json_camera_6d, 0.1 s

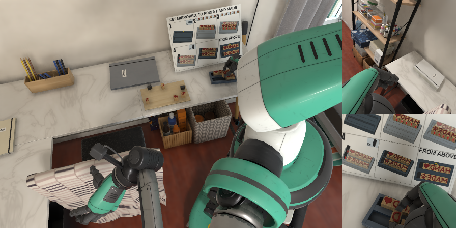R 293 -224 1263, -42 56 72, -9 -81 58, 9, tips 15 30 124, 15 64 125, 7 45 63, -10 42 56, -22 41 51. L -226 202 612, -68 8 73, 27 -90 35, 96, tips 15 12 123, 21 -106 124, 4 -106 125, -13 -107 122, -28 -104 102. Base. Camera 981, -5 -58 -81
{"right": {"position": [0.293, -0.224, 1.263], "rotation": [-0.905, -0.175, -0.388, -0.091, -0.811, 0.578], "gripper": 0.009, "thumb": [0.015, 0.030, 0.124], "index": [0.015, 0.064, 0.125], "middle": [0.007, 0.045, 0.063], "ring": [-0.010, 0.042, 0.056], "little": [-0.022, 0.041, 0.051]}, "left": {"position": [-0.226, 0.202, 0.612], "rotation": [-0.677, -0.435, -0.593, 0.269, -0.897, 0.350], "gripper": 0.096, "thumb": [0.015, 0.012, 0.123], "index": [0.021, -0.106, 0.124], "middle": [0.004, -0.106, 0.125], "ring": [-0.013, -0.107, 0.122], "little": [-0.028, -0.104, 0.102]}, "base": [0.000, 0.000, 0.000]}

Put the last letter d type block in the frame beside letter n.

{"right": {"position": [0.294, -0.224, 1.264], "rotation": [-0.905, -0.174, -0.387, -0.091, -0.811, 0.578], "gripper": 0.000, "thumb": [0.016, 0.041, 0.122], "index": [0.017, 0.053, 0.122], "middle": [0.007, 0.045, 0.063], "ring": [-0.010, 0.042, 0.056], "little": [-0.021, 0.041, 0.051]}, "left": {"position": [-0.226, 0.202, 0.612], "rotation": [-0.677, -0.435, -0.594, 0.269, -0.897, 0.350], "gripper": 0.096, "thumb": [0.015, 0.012, 0.123], "index": [0.021, -0.106, 0.124], "middle": [0.004, -0.106, 0.125], "ring": [-0.013, -0.107, 0.122], "little": [-0.028, -0.104, 0.102]}, "base": [0.000, 0.000, 0.000]}
